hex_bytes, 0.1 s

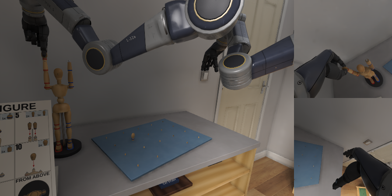R 323 25 835, 0 100 0, -19 0 98, 96, tips 15 -12 123, 21 106 124, 4 106 125, -13 107 122, -28 104 102. L -388 -17 622, -2 100 4, 51 4 -86, 0, tips 15 -37 124, 17 -56 126, 7 -45 63, -10 -43 56, -22 -42 51. Base. Camera 394, 1 22 97, 100 -4 0

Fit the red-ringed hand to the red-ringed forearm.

800800800800800800000800800800800800800800800800800800800800800800800800800800800800FFF7FA8138028007E4801800800800800800800800800800800800800
